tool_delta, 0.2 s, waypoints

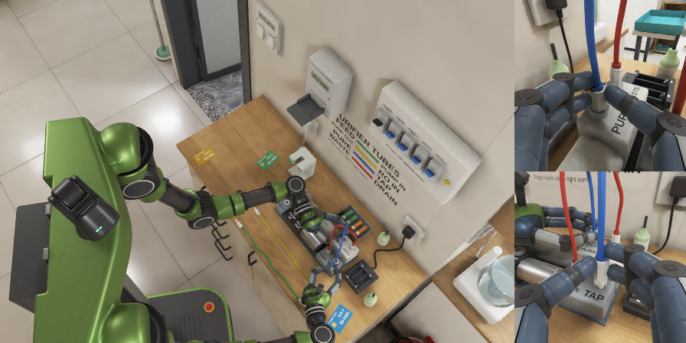R 220 1523 483, 49 14 86, 87 -9 -48, 6, tips 0 -11 144, 12 11 147, -12 13 147. L 273 1552 611, 89 18 -43, -45 12 -88, 8, tips 0 12 144, 12 -13 146, -12 -14 147. Base. Camera 2511, -1 87 49, 100 1 0

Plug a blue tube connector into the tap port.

R497499507500500500494t500521490i500480491m500481491 L499501497500500500517t500511501i500492500m500492500 B500500500
